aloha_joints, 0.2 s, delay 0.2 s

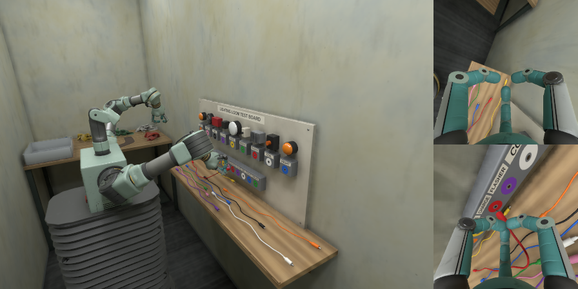R joints 123 31 -121 119 -142 72 75, 585 -116 107, 73 7 -68, -68 -8 -73, 2, tips 0 -7 131, 10 4 133, -8 3 133. L joints 158 57 -130 104 -140 134 40, 436 483 286, 29 51 -81, 40 71 58, 21, tips 0 19 133, 16 -9 133, -16 -9 133. Torso joints 217. Base. Camera -1 -1140 640, 44 84 -31, 88 -48 -4
[2.765, 0.991, -2.270, 1.813, -2.440, 2.333, 0.700, 0.15, 0.000, 0.019, 0.133, 0.016, -0.009, 0.133, -0.016, -0.009, 0.133, 2.153, 0.534, -2.104, 2.082, -2.475, 1.255, 1.309, 0.01, 0.000, -0.007, 0.131, 0.010, 0.004, 0.133, -0.008, 0.003, 0.133, 0.217, 0.000, 0.000, 0.000]

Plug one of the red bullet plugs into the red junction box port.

[2.765, 0.991, -2.269, 1.813, -2.439, 2.332, 0.700, 0.15, 0.000, 0.019, 0.133, 0.017, -0.009, 0.133, -0.016, -0.009, 0.133, 2.137, 0.520, -2.101, 2.049, -2.474, 1.259, 1.317, 0.00, 0.000, -0.003, 0.128, -0.002, -0.001, 0.124, 0.005, -0.003, 0.124, 0.217, 0.000, 0.000, 0.000]
